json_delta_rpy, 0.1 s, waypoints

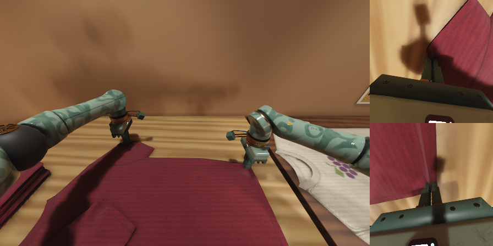R 559 -240 15, 1 -1 -100, 100 1 0, 5. L 685 266 15, 1 0 -100, -100 0 -1, 4. Base. Head 0 36. Camera 211 0 462, 81 0 -58, 0 -100 0

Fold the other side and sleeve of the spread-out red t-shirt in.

{"right": {"position": {"x": -3.7, "y": -1.0, "z": 12.2}, "rotation": {"roll": 0.1, "pitch": 0.5, "yaw": -0.2}, "grip": 0.00}, "left": {"position": {"x": -7.9, "y": 1.0, "z": 30.3}}, "base": {"forward": -0.7, "left": 0.1, "turn_left": 0.0}, "head": {"pan": 0.4, "tilt": 0.3}}
